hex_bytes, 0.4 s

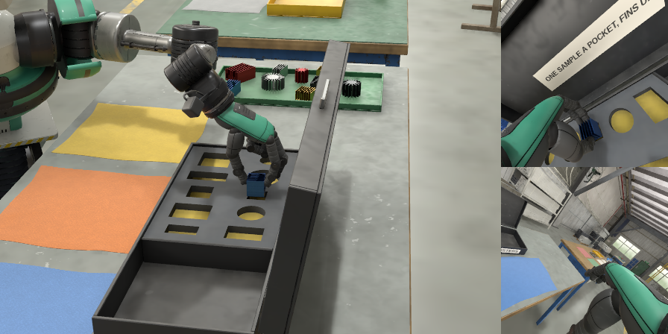R -651 404 1146, 17 90 -39, 35 -43 -83, 96, tips 15 -12 123, 21 106 124, 4 106 125, -13 107 122, -28 104 102. L -1 635 1219, 2 100 1, -100 2 7, 25, tips 16 -31 124, 23 -70 125, 7 -71 124, -10 -43 56, -22 -42 50. Base. Camera 719, -1 45 89, 100 1 0

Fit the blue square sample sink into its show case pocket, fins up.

8008008008008008000008008008008008008008008008008008008008008008008077FC857800800800E5281E7317BF7EF88D7DA7FC84F7E8800800800800800800800800800
